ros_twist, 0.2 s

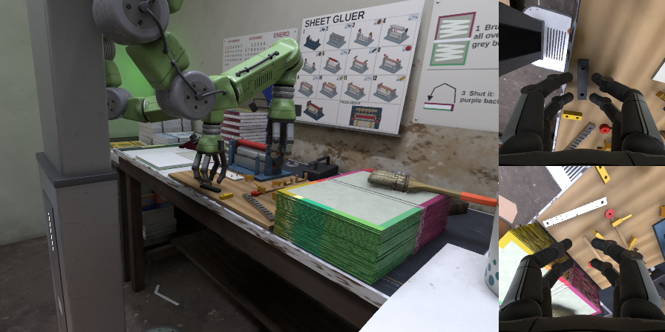R 346 -190 1018, -1 0 -100, 56 83 0, 28, tips 19 -22 147, 18 22 147, -18 22 147, -18 -22 146. L 263 22 897, 0 1 -100, 98 22 0, 27, tips 18 21 147, 18 -21 146, -18 -21 147, -18 21 146. Base. Camera -251 -766 1185, 63 74 -25, 77 -64 5

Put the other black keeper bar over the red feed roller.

right_twist: {linear: {x: 0.000, y: 0.000, z: 0.000}, angular: {x: 0.00, y: 0.00, z: 0.00}}
right_gripper: {position: 0.028}
right_thumb: {thumb_x: 0.000, thumb_y: 0.000, thumb_z: 0.000}
right_index: {index_x: 0.000, index_y: 0.000, index_z: 0.000}
right_middle: {middle_x: 0.000, middle_y: 0.000, middle_z: 0.000}
right_ring: {ring_x: 0.000, ring_y: 0.000, ring_z: 0.000}
left_twist: {linear: {x: 0.002, y: 0.003, z: -0.056}, angular: {x: -0.07, y: 0.00, z: 0.00}}
left_gripper: {position: 0.027}
left_thumb: {thumb_x: 0.000, thumb_y: 0.000, thumb_z: 0.000}
left_index: {index_x: 0.000, index_y: 0.000, index_z: 0.000}
left_middle: {middle_x: 0.000, middle_y: 0.000, middle_z: 0.000}
left_ring: {ring_x: 0.000, ring_y: 0.000, ring_z: 0.000}
cmd_vel: {linear: {x: 0.000, y: 0.000}, angular: {z: 0.00}}
